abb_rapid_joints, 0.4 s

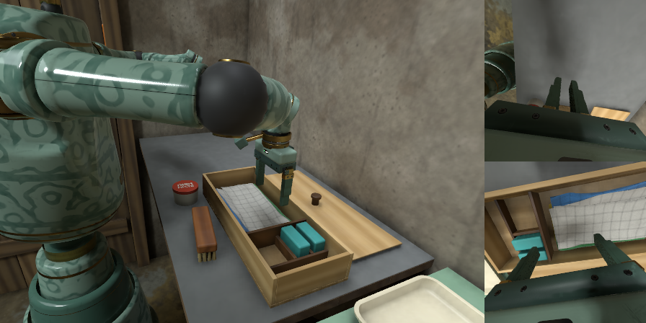R joints 97 35 -102 93 117 -93 76, 511 -176 929, 0 0 -100, -16 99 0, 100. L joints 84 67 -77 126 123 -114 10, 391 289 986, 1 0 -100, 100 8 1, 16. Torso joints 328. Base. Camera 242 -729 1263, 30 87 -39, 95 -31 3
T_ROB_R: MoveAbsJ [97.0,35.3,-102.0,93.0,117.0,-93.0,76.3], vmax, fine, tool0;
T_ROB_R: g_MoveTo 100.4;
T_ROB_L: MoveAbsJ [84.2,67.1,-77.4,125.6,123.3,-113.6,9.8], vmax, fine, tool0;
T_ROB_L: g_MoveTo 16.3;
Set_torso [327.9];
Set_base [0.0,0.0,0.0];

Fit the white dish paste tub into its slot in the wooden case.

T_ROB_R: MoveAbsJ [97.5,31.2,-103.0,100.5,115.4,-91.9,84.1], vmax, fine, tool0;
